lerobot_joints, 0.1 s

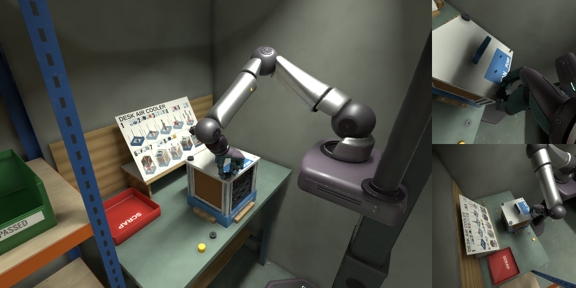R joints 3 66 65 103 114 -98 7, 383 179 255, 0 1 -100, -14 -99 -1, 35, tips 15 22 124, 24 71 125, 6 71 126, -10 40 66, -21 39 59. Torso joints 922. Base. Camera -18 760 735, 55 -70 -46, -78 -62 1
{"j1.pos": 3.4, "j2.pos": 66.3, "j3.pos": 65.0, "j4.pos": 103.5, "j5.pos": 114.5, "j6.pos": -98.2, "j7.pos": 7.1, "grip.pos": 36, "thumb_x.pos": 15.2, "thumb_y.pos": 21.9, "thumb_z.pos": 124.2, "index_x.pos": 23.5, "index_y.pos": 71.4, "index_z.pos": 125.0, "middle_x.pos": 6.4, "middle_y.pos": 71.4, "middle_z.pos": 125.6, "ring_x.pos": -9.9, "ring_y.pos": 39.9, "ring_z.pos": 65.8, "little_x.pos": -21.0, "little_y.pos": 39.0, "little_z.pos": 59.2, "t1.pos": 922.1, "forward.pos": 0.0, "left.pos": 0.0, "turn_left.pos": 0.0}

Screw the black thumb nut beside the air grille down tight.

{"j1.pos": 4.2, "j2.pos": 61.8, "j3.pos": 65.5, "j4.pos": 116.8, "j5.pos": 96.0, "j6.pos": -92.4, "j7.pos": -16.5, "grip.pos": 36, "thumb_x.pos": 15.4, "thumb_y.pos": 21.2, "thumb_z.pos": 124.3, "index_x.pos": 23.6, "index_y.pos": 71.5, "index_z.pos": 124.9, "middle_x.pos": 6.5, "middle_y.pos": 71.3, "middle_z.pos": 125.7, "ring_x.pos": -10.0, "ring_y.pos": 40.8, "ring_z.pos": 65.3, "little_x.pos": -20.6, "little_y.pos": 39.0, "little_z.pos": 59.4, "t1.pos": 922.1, "forward.pos": 0.0, "left.pos": 0.0, "turn_left.pos": 0.0}
